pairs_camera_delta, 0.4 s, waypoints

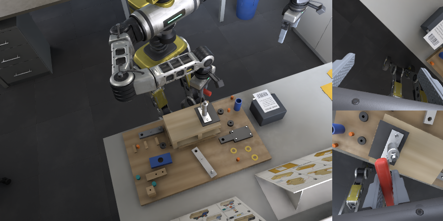R 150 -75 1058, 10 53 84, -59 71 -38, 16. L 527 -340 1101, 11 54 84, -66 67 -34, 110. Base. Camera 1109, -10 -53 -84

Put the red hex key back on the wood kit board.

R: position x=+0 y=-1 z=-1 rotation rx=+3.1 ry=+15.8 rz=+25.0 grip=-2 | L: position x=+0 y=+0 z=+0 | base forward=+0 left=+0 turn_left=+0.0
